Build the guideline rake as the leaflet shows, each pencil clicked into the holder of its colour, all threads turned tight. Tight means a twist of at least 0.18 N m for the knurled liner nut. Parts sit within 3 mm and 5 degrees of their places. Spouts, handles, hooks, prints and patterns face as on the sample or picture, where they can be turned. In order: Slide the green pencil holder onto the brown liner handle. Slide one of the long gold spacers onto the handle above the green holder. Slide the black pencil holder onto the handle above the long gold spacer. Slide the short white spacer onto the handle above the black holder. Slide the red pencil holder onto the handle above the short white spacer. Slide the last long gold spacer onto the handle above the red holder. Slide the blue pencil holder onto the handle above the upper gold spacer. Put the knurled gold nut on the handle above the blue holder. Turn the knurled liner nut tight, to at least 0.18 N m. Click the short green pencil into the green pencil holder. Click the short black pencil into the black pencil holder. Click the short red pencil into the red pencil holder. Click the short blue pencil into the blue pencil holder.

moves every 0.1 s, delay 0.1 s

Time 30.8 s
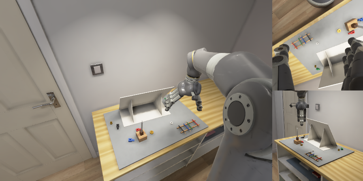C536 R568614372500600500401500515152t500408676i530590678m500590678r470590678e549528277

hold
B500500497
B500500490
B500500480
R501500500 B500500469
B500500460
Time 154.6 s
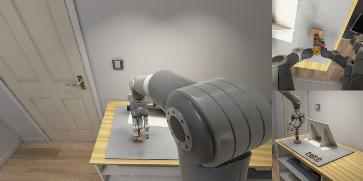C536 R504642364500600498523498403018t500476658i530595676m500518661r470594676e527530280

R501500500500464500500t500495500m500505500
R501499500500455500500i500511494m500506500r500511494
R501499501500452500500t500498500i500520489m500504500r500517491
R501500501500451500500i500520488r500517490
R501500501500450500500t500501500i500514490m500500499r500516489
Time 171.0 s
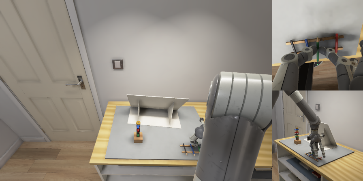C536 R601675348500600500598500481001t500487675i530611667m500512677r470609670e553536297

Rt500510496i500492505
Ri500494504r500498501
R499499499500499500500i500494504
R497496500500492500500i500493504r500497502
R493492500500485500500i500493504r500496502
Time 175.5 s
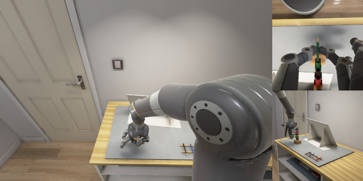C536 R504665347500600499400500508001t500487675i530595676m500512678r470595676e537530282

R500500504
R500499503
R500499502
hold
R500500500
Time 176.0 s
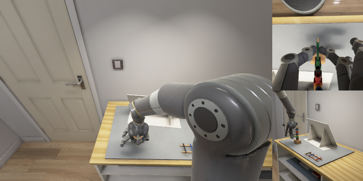C536 R504665348500600499400500508001t500487675i530595676m500512678r470595676e537530283

hold
R500500501t500511495m500487495
R500500504
R501500508
R501500509
R500500507
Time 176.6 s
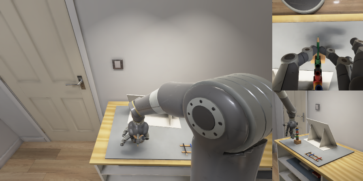C536 R504665351500600499400500508001t500488675i530595676m500513678r470595676e536531285

R500500506
R501500505
hold
hold
R500500501
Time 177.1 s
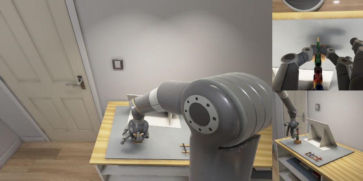C536 R504665352500600498400500508001t500488675i530595676m500513678r470595676e536531286

R500500498
R500500497
R500500497
R500500498
hold
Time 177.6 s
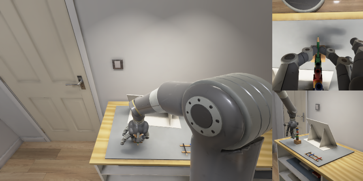C536 R504665351500600499400500508001t500488675i530595676m500513678r470595676e536531285

hold
R499500499
hold
Rt500505498m500493497
R500500501t500501500m500499500
R501500501t500498500m500501500
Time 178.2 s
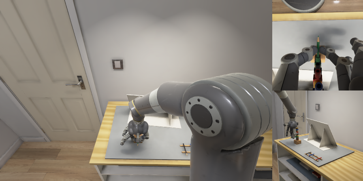C536 R504665351500600499400500508002t500488675i530595676m500513678r470595676e536531285

Rt500497500m500502500
R504494499t500496500m500503500
R510486496501499500500m500503500
R521483491501497500500
R535486486500496500500t500498500i500505497r500505497
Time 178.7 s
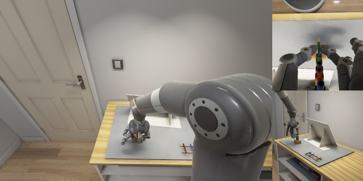C536 R507661350500600500400500507010t500484675i530595676m500517679r470595676e539529279

R546493484500496500500t500498500i500517491r500516491
R553500484500497500500t500498500i500517491r500522486
R556506488i500516490r500518488
R557510494i500512491r500514490
R557512500t500499500i500509492r500509493
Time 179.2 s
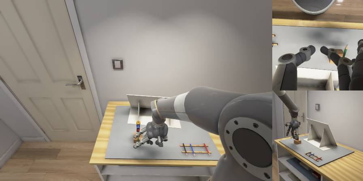C536 R534660343499600500400499502013t500481676i530614666m500518679r470617663e544526269

R556513503i500508493
R556514506r500502498
R556515506r500503497
R553515505r500504496
R547515504i500501499
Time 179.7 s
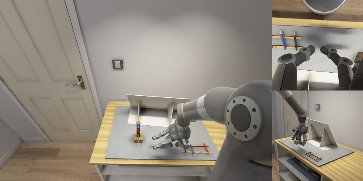C536 R565668344499600500400499502013t500481676i530624658m500518679r470622660e551529279

R537514504r500504496e510507520
R525514503r500503497
R514511501
hold
R501500500
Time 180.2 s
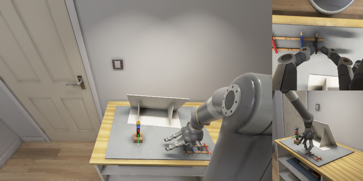C536 R580675346499600500400499502014t500481676i530624657m500518679r470621660e555532286

Rr500503497
hold
hold
R499506500r500503497
R499512500
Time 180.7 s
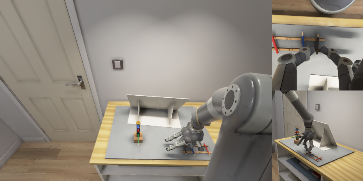C536 R580676346500600500400500502014t500481676i530625657m500518679r470619662e555532287

R500515500r500503497
R500514500r500503497
R499511500r500503497
R500507500r500503497
R500504500
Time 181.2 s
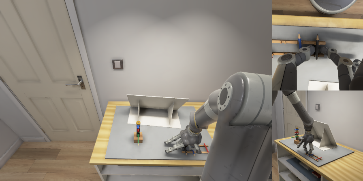C536 R580682346500600500400500502014t500481676i530625657m500518678r470616664e557534292

Rr500505496
hold
hold
R501502499t500504501m500495500r500506494
hold
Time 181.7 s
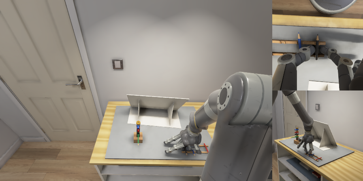C536 R580682346500600500400500502013t500481676i530625657m500518678r470621660e557534292

R501503499t500504500m500494500
Rt500506500m500494500
Rt500505500m500494500
R499503499t500506500m500499500
R499500499t500507499
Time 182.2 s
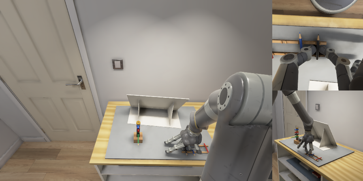C536 R581682346500600500400500502005t500484677i530625657m500513679r470619662e557534292

R499497499t500504498i500500501m500493497r500505496
R499492500t500506497i500495504m500486494r500502498
R499487500t500509495i500493506m500480491r500498502
R500485500t500510495i500490509r500493505
R500487500t500511495i500493505r500493506
